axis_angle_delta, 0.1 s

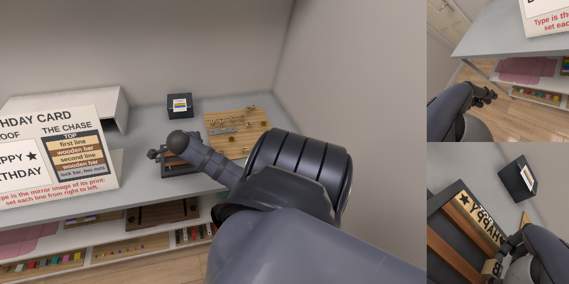R 397 -459 35, -23 -20 -95, 66 -75 0, 12, tips 15 29 124, 15 66 125, 7 45 62, -10 42 56, -22 41 51. L 611 228 99, 0 0 -100, -100 0 0, 96, tips 15 12 123, 21 -106 124, 4 -106 125, -13 -107 122, -28 -104 102. Base. Head -60 48. Camera 89 -68 654, 33 -58 -75, -87 -50 0

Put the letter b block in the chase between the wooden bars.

right position: 0.0 0.0 -0.1; gripper: 1.5; thumb: 0.0 -0.3 0.0; index: 0.0 0.3 0.0; middle: 0.0 0.0 0.0; ring: 0.0 0.0 0.0; little: 0.1 0.0 0.0
left position: 0.0 0.0 0.0
base: 0.0 0.0 0.0
head: 0.1 0.0
